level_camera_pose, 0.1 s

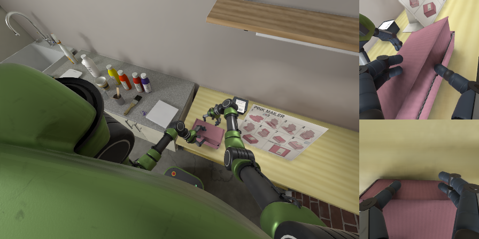R 240 859 429, 0 100 -6, 96 -2 -30, 71, tips 0 -44 145, 12 45 147, -12 44 147. L 175 818 304, 85 46 26, 2 46 -89, 55, tips 0 36 135, 12 -36 136, -12 -37 136. Base. Camera 916, 0 89 46, 100 0 0
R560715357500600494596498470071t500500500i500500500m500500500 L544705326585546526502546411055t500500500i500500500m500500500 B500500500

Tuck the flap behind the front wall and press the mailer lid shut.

R564703359513599498598486483047t500515498i500487499m500487499 L544706325580554524509528404055t500501500m500502500
